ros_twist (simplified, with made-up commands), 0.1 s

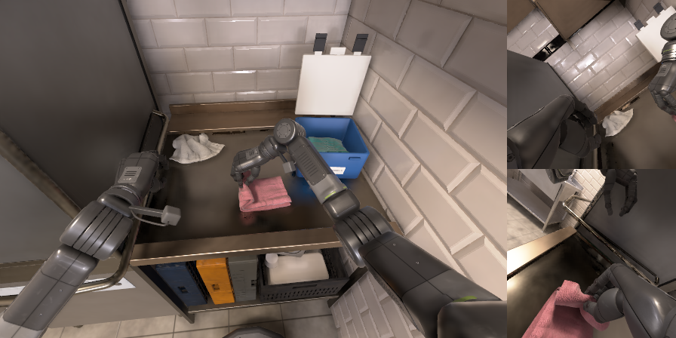R 532 -19 938, 3 16 -99, -3 99 16, 4, tips 13 34 125, 21 52 126, 1 53 127, -13 47 121, -28 48 109. L 463 179 1077, 61 -6 -79, -79 7 -61, 19, tips 15 -30 124, 21 -64 125, 4 -64 125, -13 -64 122, -28 -65 109. Base. Head -6 46. Camera 73 -7 1475, 69 -7 -72, -10 -100 0

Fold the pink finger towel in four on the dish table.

right_twist: {linear: {x: 0.009, y: -0.094, z: -0.019}, angular: {x: 0.21, y: -0.10, z: 0.04}}
right_gripper: {position: 0.000}
right_thumb: {thumb_x: 0.000, thumb_y: 0.000, thumb_z: 0.000}
right_index: {index_x: 0.000, index_y: 0.000, index_z: 0.000}
right_middle: {middle_x: 0.000, middle_y: 0.000, middle_z: 0.000}
right_ring: {ring_x: 0.000, ring_y: 0.000, ring_z: 0.000}
right_little: {little_x: 0.000, little_y: 0.000, little_z: 0.000}
left_twist: {linear: {x: 0.000, y: 0.000, z: 0.000}, angular: {x: 0.00, y: 0.00, z: 0.00}}
left_gripper: {position: 0.019}
left_thumb: {thumb_x: 0.000, thumb_y: 0.000, thumb_z: 0.000}
left_index: {index_x: 0.000, index_y: 0.000, index_z: 0.000}
left_middle: {middle_x: 0.000, middle_y: 0.000, middle_z: 0.000}
left_ring: {ring_x: 0.000, ring_y: 0.000, ring_z: 0.000}
left_little: {little_x: 0.000, little_y: 0.000, little_z: 0.000}
cmd_vel: {linear: {x: 0.000, y: 0.000}, angular: {z: 0.00}}
head: {pan: 0.00, tilt: 0.00}
